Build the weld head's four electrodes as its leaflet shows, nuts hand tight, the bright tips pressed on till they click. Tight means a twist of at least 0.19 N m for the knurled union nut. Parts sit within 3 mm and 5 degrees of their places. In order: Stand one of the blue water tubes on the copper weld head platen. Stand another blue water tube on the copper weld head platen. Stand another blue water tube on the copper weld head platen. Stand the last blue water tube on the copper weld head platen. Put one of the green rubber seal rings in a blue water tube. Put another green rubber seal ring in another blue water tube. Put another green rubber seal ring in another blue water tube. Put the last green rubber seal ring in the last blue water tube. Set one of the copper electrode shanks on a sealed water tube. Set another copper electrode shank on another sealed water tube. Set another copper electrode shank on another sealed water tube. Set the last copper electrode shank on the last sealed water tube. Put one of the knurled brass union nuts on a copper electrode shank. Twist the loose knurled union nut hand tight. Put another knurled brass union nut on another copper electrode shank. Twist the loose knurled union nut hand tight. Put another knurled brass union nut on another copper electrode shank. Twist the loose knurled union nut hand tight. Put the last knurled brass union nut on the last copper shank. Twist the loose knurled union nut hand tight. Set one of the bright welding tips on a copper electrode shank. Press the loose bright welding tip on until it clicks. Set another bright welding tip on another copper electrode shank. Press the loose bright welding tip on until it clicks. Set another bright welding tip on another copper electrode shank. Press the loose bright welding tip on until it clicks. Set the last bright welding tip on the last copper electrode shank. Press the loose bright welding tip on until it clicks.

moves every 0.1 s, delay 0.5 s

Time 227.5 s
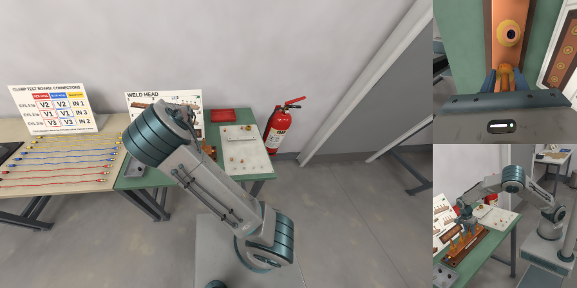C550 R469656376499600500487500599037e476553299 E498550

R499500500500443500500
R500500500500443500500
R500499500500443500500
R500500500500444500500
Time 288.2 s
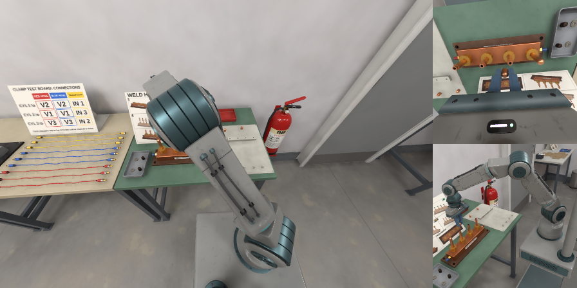C550 R452629376500600500400500494015e489543301 E498550

R501506496
R502511493
R501511494
R500509498
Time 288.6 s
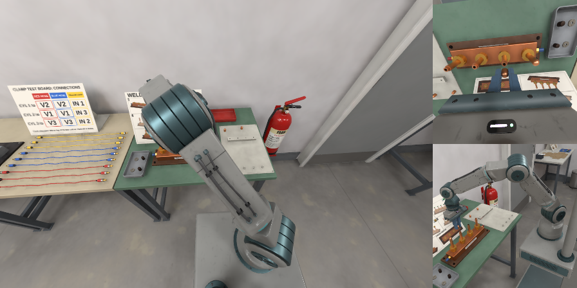C550 R450631376500600500400500494015e487544302 E498550

R500507500
R500506500
R500506500
R500507500
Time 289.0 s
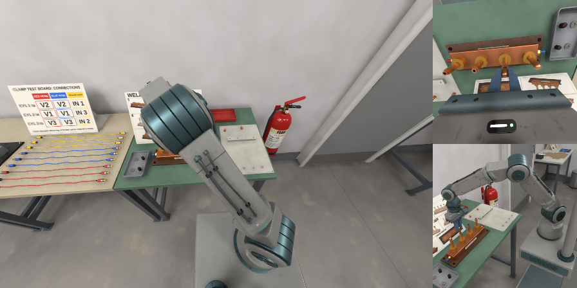C550 R450634374500600500400500494015e487544301 E498550

hold
hold
hold
R500502500
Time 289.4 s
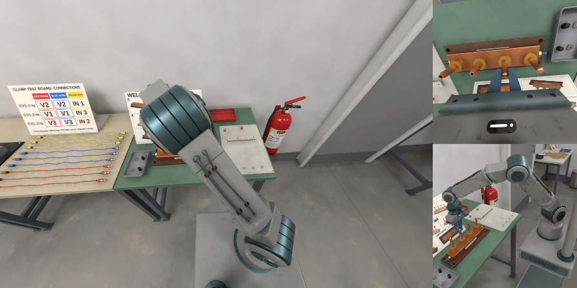C550 R450637374500600500400500494015e486544302 E498550

R500500500500500500515
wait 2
R501499500
R501497500
R500489500
